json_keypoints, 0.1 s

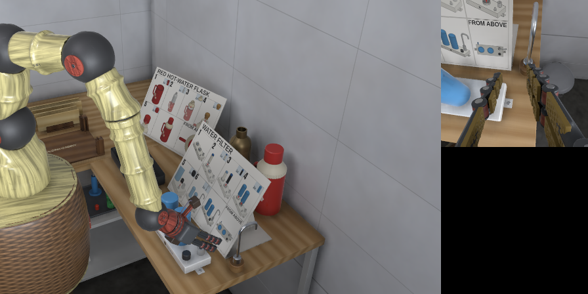R 509 -241 153, 67 21 -71, 30 -95 0, 40. Camera 85 -1185 1156, 36 76 -55, 92 -39 5
{"arm": {"points": [429.2, -266.4, 238.5, 500.1, -212.4, 152.8, 518.3, -269.5, 152.8]}}

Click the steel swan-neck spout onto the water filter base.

{"arm": {"points": [457.0, -289.4, 245.9, 527.7, -231.0, 162.8, 548.5, -287.2, 162.7]}}
